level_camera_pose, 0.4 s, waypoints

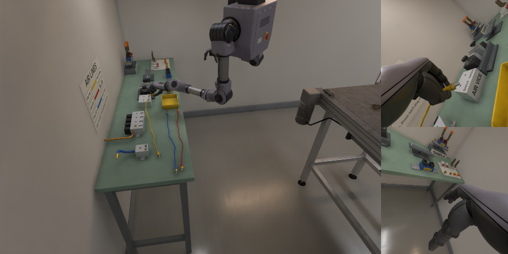R 150 738 1923, 0 100 0, -80 0 61, 96, tips 15 -12 123, 26 105 124, 5 106 125, -11 40 66, -27 38 59. L -285 772 1415, -59 80 9, 64 54 -54, 9, tips 15 -33 124, 21 -57 126, 5 -58 125, -12 -43 55, -28 -40 51. Base. Camera 904, -2 60 80, 100 4 0
R538685731500600500420500561096t500500500i500500500m500500500r500500500l500500500 L429693604441580509564554446009t500500500i500500500m500500500r500500500l500500500 B500500500

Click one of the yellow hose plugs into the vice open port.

L426690613421561512530554422000t501485495i499509497m500506497
